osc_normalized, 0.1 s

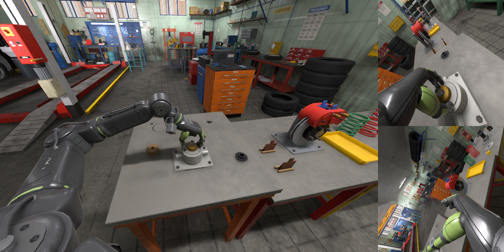R 324 -368 321, 44 89 7, 89 -42 -19, 96, tips 15 -12 123, 21 106 124, 4 106 125, -13 107 122, -28 104 102. L 459 176 85, 1 0 -100, -62 79 0, 48, tips 23 -15 124, 23 -79 126, 4 -77 125, -10 -42 57, -22 -41 52. Base. Head 23 36. Camera 101 34 465, 74 32 -59, 40 -92 0

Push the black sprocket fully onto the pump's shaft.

[0.000, 0.000, 0.000, 0.000, 0.000, 0.000, -1.00, 0.000, 0.000, 0.000, 0.000, 0.000, 0.000, 0.000, 0.000, 0.000, 0.000, 0.000, 0.000, 0.000, 0.000, 0.000, 0.000, 0.000, 0.000, 0.000, 0.000, 0.000, -0.10, 0.000, 0.000, 0.000, 0.000, 0.000, 0.000, 0.001, 0.006, 0.000, 0.000, 0.007, 0.019, -0.007, -0.010, 0.007, 0.000, 0.000, 0.000, 0.000, 0.000]
